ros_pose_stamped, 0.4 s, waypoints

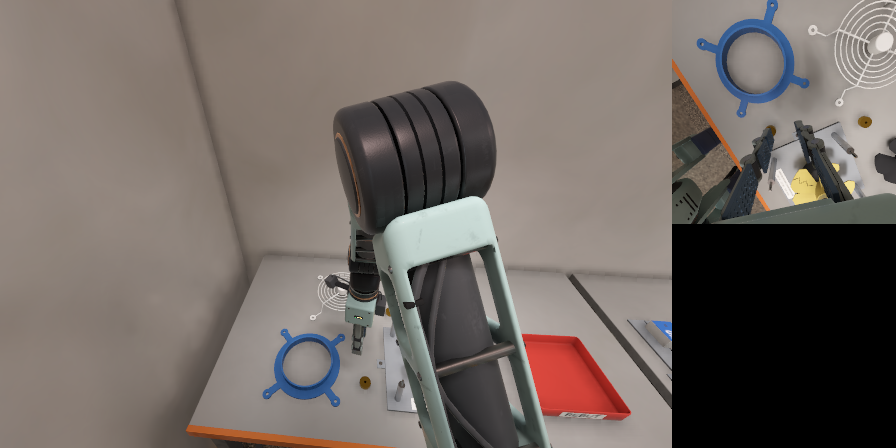R 408 127 930, 0 0 -100, 99 -16 0, 39. Base. Camera 7 144 1575, 81 9 -59, 11 -99 0
pose: {position: {x: 0.4085, y: 0.1272, z: 0.9301}, orientation: {x: -0.762, y: -0.647, z: 0.001, w: 0.001}}
gripper: {position: 0.0390}
base: {forward: 0.0000, left: 0.0000, turn_left: 0.000}

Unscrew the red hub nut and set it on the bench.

pose: {position: {x: 0.4149, y: 0.0216, z: 0.9520}, orientation: {x: -0.950, y: -0.312, z: 0.002, w: -0.003}}
base: {forward: -0.0002, left: 0.0001, turn_left: 0.000}
